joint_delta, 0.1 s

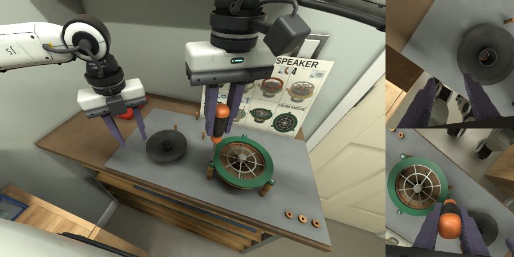R joints 111 8 -82 88 -69 101 -123, 387 28 249, 0 0 -100, -45 89 0, 29. L joints 115 62 -104 120 -76 92 -82, 380 266 149, 0 0 -100, 66 -75 0, 51. Torso joints 386. Base. Head 15 45. Camera 148 21 477, 68 18 -71, 26 -97 0

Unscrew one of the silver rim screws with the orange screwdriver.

R508499498493506501451490 L501500500500501501500500 B500500500
